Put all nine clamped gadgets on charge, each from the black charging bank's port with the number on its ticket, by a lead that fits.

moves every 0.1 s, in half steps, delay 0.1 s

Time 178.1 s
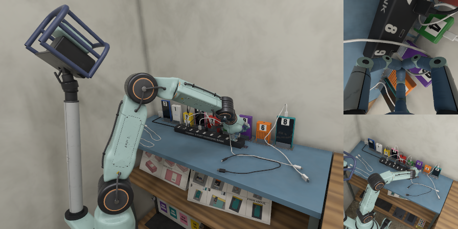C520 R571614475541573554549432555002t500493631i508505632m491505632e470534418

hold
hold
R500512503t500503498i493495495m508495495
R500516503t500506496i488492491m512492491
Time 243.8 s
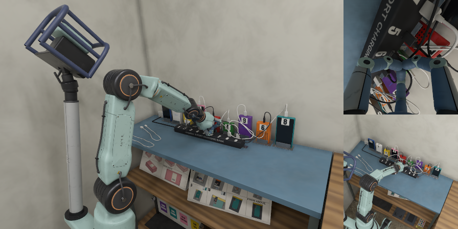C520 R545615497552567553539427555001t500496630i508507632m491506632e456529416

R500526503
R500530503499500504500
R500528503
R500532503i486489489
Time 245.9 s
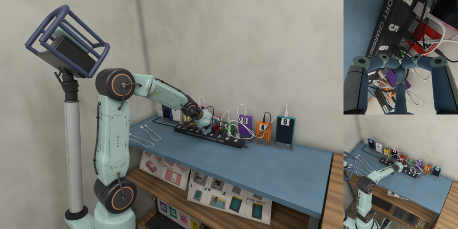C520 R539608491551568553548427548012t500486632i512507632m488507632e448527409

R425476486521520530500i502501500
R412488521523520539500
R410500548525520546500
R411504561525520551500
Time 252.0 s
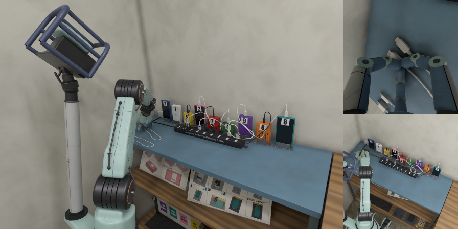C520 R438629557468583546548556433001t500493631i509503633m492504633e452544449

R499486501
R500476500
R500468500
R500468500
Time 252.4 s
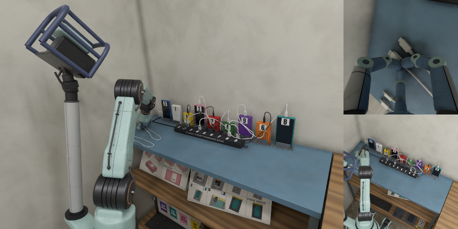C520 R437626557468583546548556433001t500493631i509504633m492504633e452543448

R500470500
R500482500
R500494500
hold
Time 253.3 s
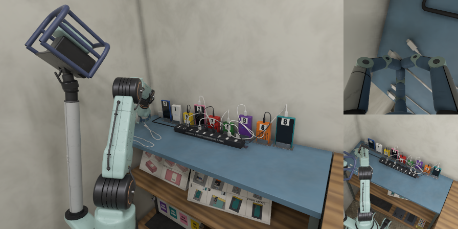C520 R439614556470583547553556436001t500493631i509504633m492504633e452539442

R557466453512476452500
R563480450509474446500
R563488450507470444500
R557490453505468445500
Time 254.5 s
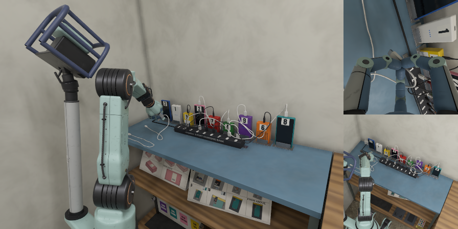C520 R476604528531576557592461503001t500493631i509504633m492504633e450527410

R566500473488468447500
R572506486484470449500
R568514507482472453500
R555520528484476463500
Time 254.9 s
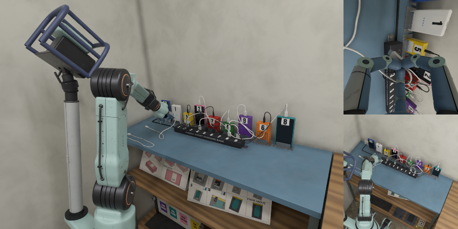C520 R491604523545567559567431528001t500493631i509504633m492504633e450527410

R545522538485480470500
R538524539488482476500
R529520536492486480500
R525516529495490486500
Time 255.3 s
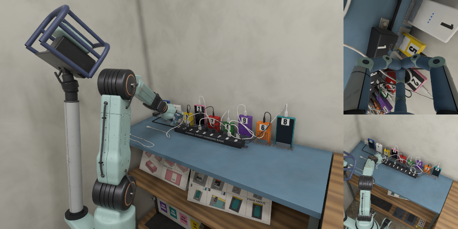C520 R500609531549564559546423544001t500493631i509504633m492504633e452530420

R515508516496496493500
hold
R499498501501500499500
hold
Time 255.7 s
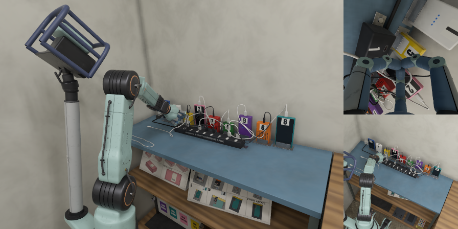C520 R503611534551563559541422547001t500493631i509504633m492504633e453531423

R500500500
hold
hold
hold
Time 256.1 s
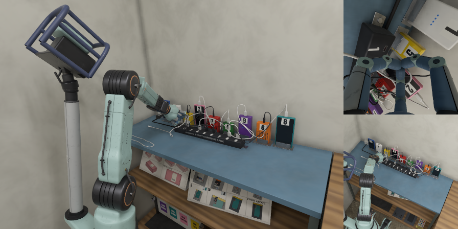C520 R503610534551562559541422547001t500493631i509504633m492504633e453531423

hold
hold
hold
hold
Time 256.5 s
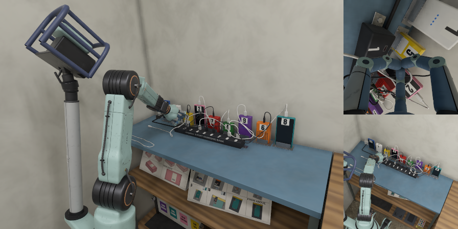C520 R503610534551562559541422547001t500493631i509504633m492504633e453531423

hold
hold
hold
R499504499499498501500
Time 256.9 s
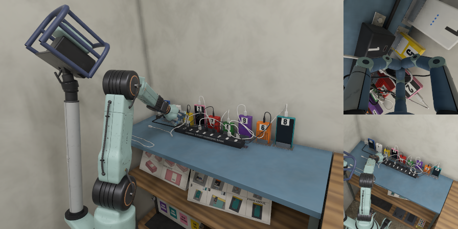C520 R503610534551562559541422547001t500493631i509504633m492504633e453531423

R496506499497498500500
R494508497497498500500
R494508497497496500500
R500508500
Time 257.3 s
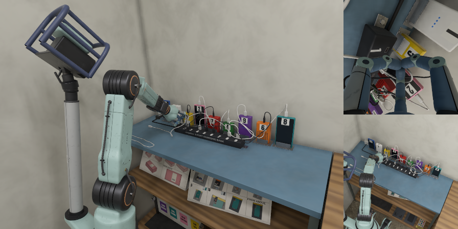C520 R502612533550563559540423549001t500493631i509504633m492504633e453531423

R504506501
R507506502
R507504502
R504506501
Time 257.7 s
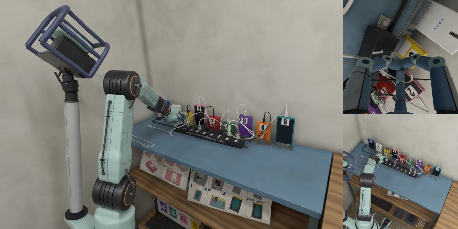C520 R503613534549564559540423550001t500493631i509504633m492504633e453531424

R500508500
R499510499
R497512500
hold
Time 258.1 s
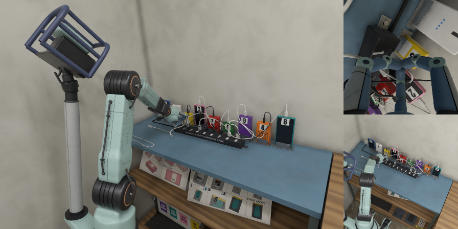C520 R503614534550563560540423549001t500494631i508505633m492505633e454531424

hold
Rt500501500m506496496
hold
hold
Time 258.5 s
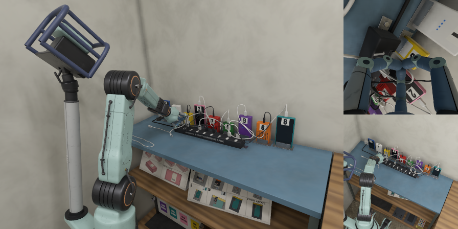C520 R503614534550563560539422549001t500494631i508506633m492506633e454531424

hold
hold
R500500500500500500500
hold
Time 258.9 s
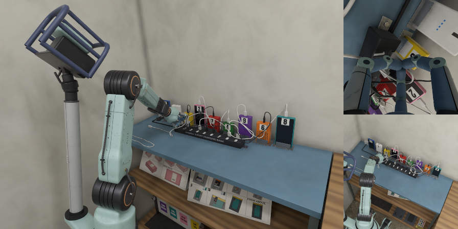C520 R503614534550563560539423549001t500494631i508506633m492506633e454531424

hold
hold
hold
hold
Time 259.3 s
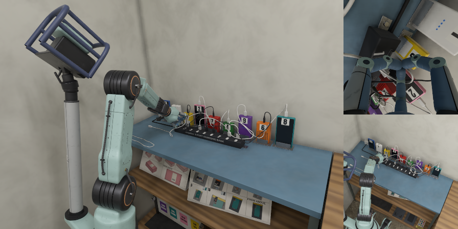C520 R503614534550563560539422549001t500494631i508505633m492505633e454531424

R501508501
R501512501
R501512501499500501500
hold
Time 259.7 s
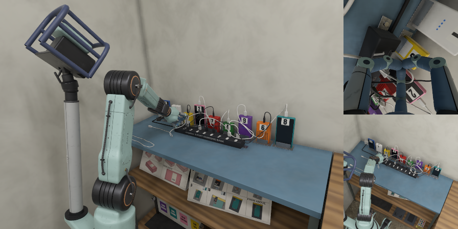C520 R503614534550563560539422549001t500494631i508506633m492506633e454531424

hold
hold
R500514503496502504500t500503498i492494493m509493493
R500518503493502507500t500507495i487491489m514491489
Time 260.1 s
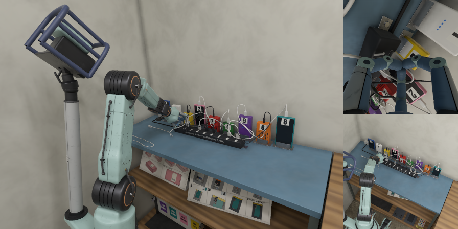C520 R503614534549563559540423549001t500495631i508506633m492506633e454531425

R501522501491500506500t500507495i486490488m515490488
R500524500491500506500m515489488
R500528500494500506500i485489488
R501532501
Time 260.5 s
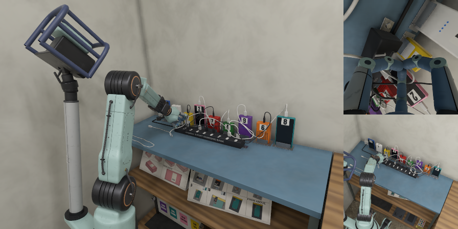C520 R503615534547567557543426552001t500497630i508507633m492507633e454532425

R501530501t500506496
R503532503
R503532503
hold
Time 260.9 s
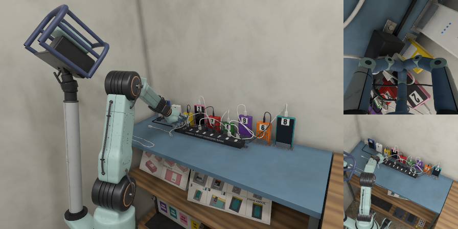C520 R502617533547568557543426552001t500498629i508509632m492509632e454532426

R503522506
R503512506
R503506506
R501500504
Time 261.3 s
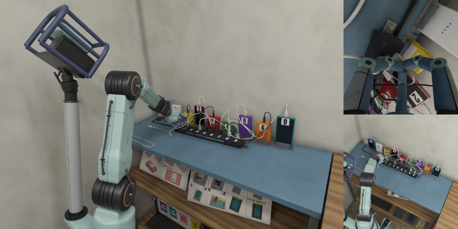C520 R503616533547568556544427553001t500497630i508508632m492508633e454532425

R503498503
R503498503
hold
hold
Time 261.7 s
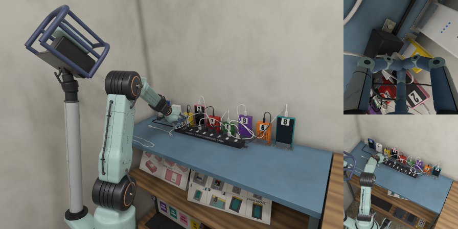C520 R503616534546569556544428553000t500495631i508505633m492506633e454532425

R499492501i485491487m515490487
R496484496t500504496i490493490m511493490
R485474484503506506500t500496500i498499496m502499496
R472464468507516516500t500491501i504504499m495504499
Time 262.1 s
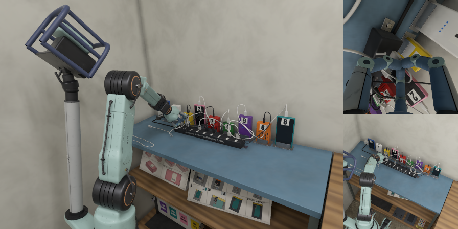C520 R502614533546569556544428553000t500494631i508503633m493504633e454531424

R461464457509528527500t500491502i506504501m493504501
R454468458511536537500
R448478478509538544500
R443486499506538547500
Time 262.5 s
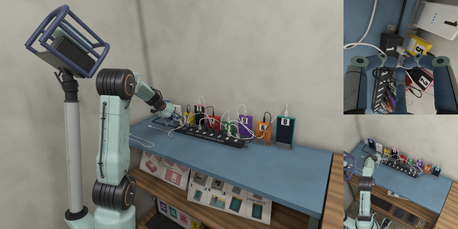C520 R492606524540576551573440532014t500485633i512507632m487508633e451528414

R449500522503536547500
R458508535502536548500
R463510539499536548500
R465508539499536548500
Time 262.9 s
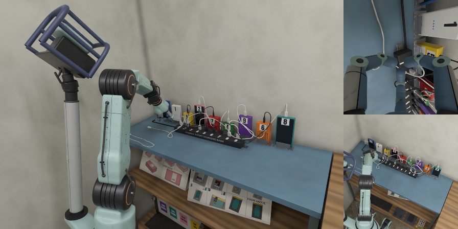C520 R481607530524587543595469508015t500484633i513507633m487508633e452530421

R465508539499536548500
R465510539498534549500
R465510539495532549500
R464512540493532551500
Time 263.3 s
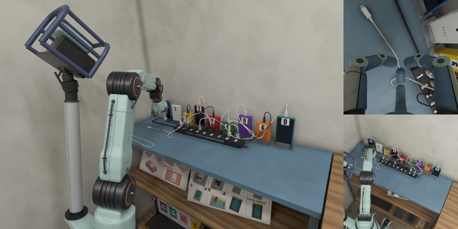C520 R473609539501593537598506482015t500484633i513507633m487508633e454535432

R463514542493528551500
R463516542492526552500
R460522542491524551500
R461528540489520546500
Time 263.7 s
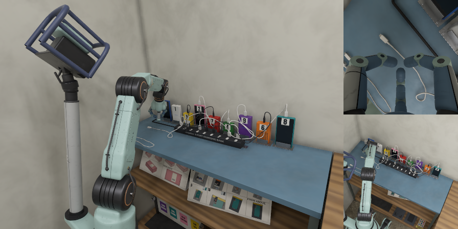C520 R464613548474590534584539462015t500484633i513507633m487508633e458542444

R468534533488516539500
R480536525490510530500
R490524513494506517500
R497510503498502507500
